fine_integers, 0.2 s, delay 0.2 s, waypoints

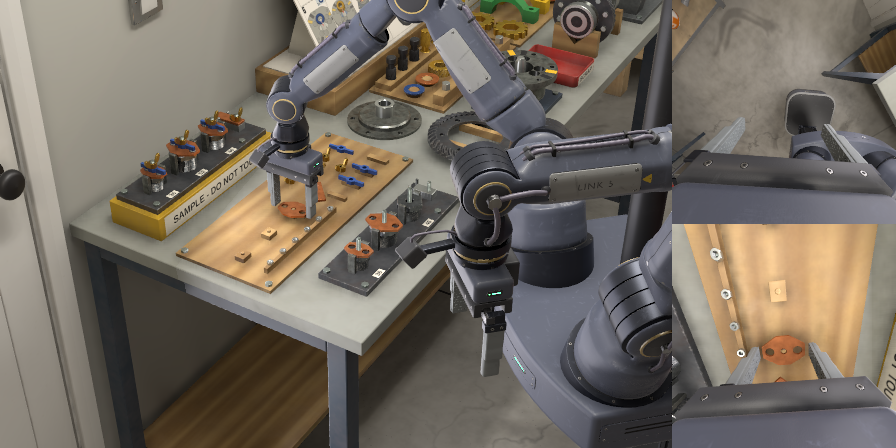R 441 -446 32, 0 0 -100, 71 -71 0, 69. L 343 285 309, 0 0 -100, 0 -100 0, 110. Base. Camera 718 1267 1210, -17 -80 -58, -98 21 -1
44075,-44615,3157,29018,12026,-38,6936,34259,28490,30910,31415,0,-36,11000,0,0,0

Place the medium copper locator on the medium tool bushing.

44068,-44540,2876,29111,11849,23,6936,34177,28540,30972,31412,0,-18,11000,7,14,5
